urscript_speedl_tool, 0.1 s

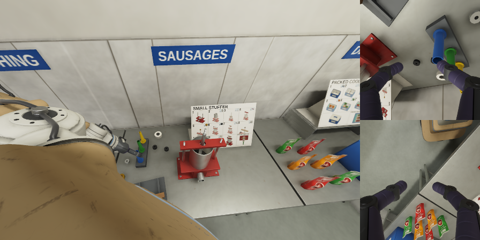R 410 327 -64, 0 100 0, -64 0 77, 40, tips 0 -29 146, 0 28 146. L -226 554 312, 35 92 21, -85 21 48, 53, tips 0 35 146, 0 -35 146. Base. Head 40 45. Camera 728, 0 71 71, 100 0 0

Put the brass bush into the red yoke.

speedl(in_tool([0.000, 0.000, 0.000, 0.00, 0.00, 0.00]), a=5) # right
rq_move(174) # right
set_thumb([0.000, 0.000, 0.000]) # right
set_index([0.000, 0.000, 0.000]) # right
speedl(in_tool([0.148, 0.114, 0.038, -0.42, -0.13, -0.49]), a=5) # left
rq_move(147) # left
set_thumb([0.000, 0.000, 0.000]) # left
set_index([0.000, 0.000, 0.000]) # left
set_base([0.000, 0.000, 0.00])
set_head([0.00, 0.00])
